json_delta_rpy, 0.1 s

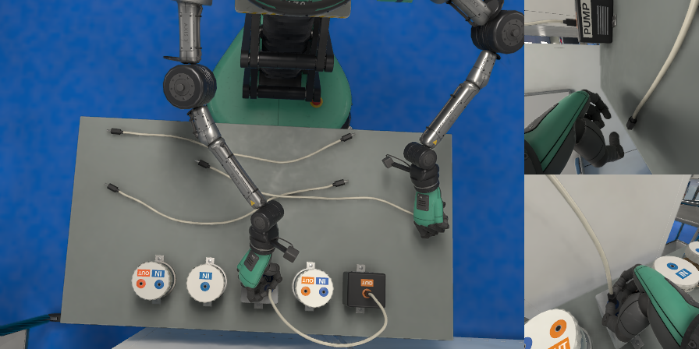R 744 -23 97, 45 43 -78, 70 -72 0, 3, tips 18 34 106, 18 59 108, 7 45 62, -10 44 56, -22 42 51. L 553 402 44, 23 69 -68, -95 31 0, 14, tips 17 -26 106, 17 -67 108, 6 -43 74, -10 -40 66, -22 -39 60. Base. Camera 676 -68 1474, -15 1 -99, -5 100 2

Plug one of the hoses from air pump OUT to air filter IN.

{"right": {"grip": 0.00}, "left": {"grip": 0.15}}
